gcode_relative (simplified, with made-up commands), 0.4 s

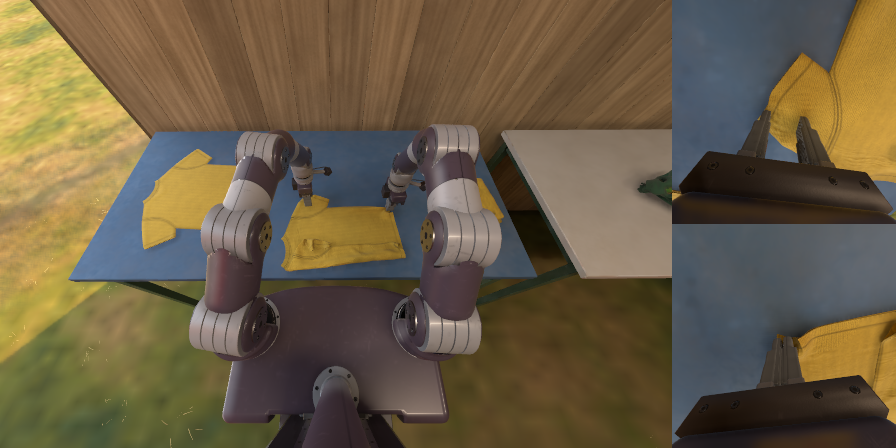R 503 -209 29, -2 0 -100, -100 -10 2, 2. L 548 113 18, 0 0 -100, -99 -11 0, 38. Base. Head 0 60. Camera 11 -1 751, 50 0 -87, 0 -100 0

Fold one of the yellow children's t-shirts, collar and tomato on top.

T1 G91 G1 X0.0 Y0.0 Z0.0 A0.0 B0.0 C0.0 S3.0
T2 G91 G1 X0.0 Y-0.5 Z-3.4
